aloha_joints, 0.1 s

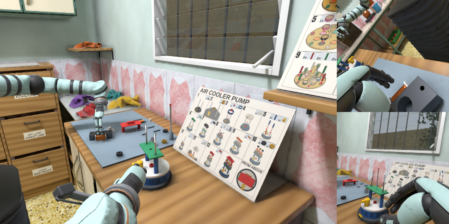R joints -19 64 26 116 141 -54 -3, 379 -345 163, 13 74 -66, 90 19 39, 12, tips 13 27 104, 18 52 106, 4 52 105. L joints 70 57 -65 67 153 -100 -63, 524 249 56, 0 0 -100, 39 92 0, 78, tips 13 6 104, 18 -84 105, 4 -84 106. Torso joints 247. Base. Camera 217 -728 464, 56 77 -32, 81 -59 -1
[1.230, 0.990, -1.129, 1.165, 2.663, -1.750, -1.106, 0.97, 0.013, 0.006, 0.104, 0.018, -0.084, 0.105, 0.004, -0.084, 0.106, -0.330, 1.121, 0.452, 2.033, 2.464, -0.944, -0.059, 0.15, 0.013, 0.027, 0.104, 0.018, 0.052, 0.106, 0.004, 0.052, 0.105, 0.247, 0.000, 0.000, 0.000]

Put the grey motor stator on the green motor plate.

[1.208, 0.970, -1.165, 1.139, 2.642, -1.695, -1.168, 0.98, 0.013, 0.007, 0.105, 0.018, -0.084, 0.105, 0.003, -0.084, 0.106, -0.330, 1.121, 0.451, 2.033, 2.464, -0.944, -0.060, 0.15, 0.012, 0.027, 0.104, 0.018, 0.051, 0.105, 0.004, 0.052, 0.105, 0.247, 0.000, 0.000, 0.000]
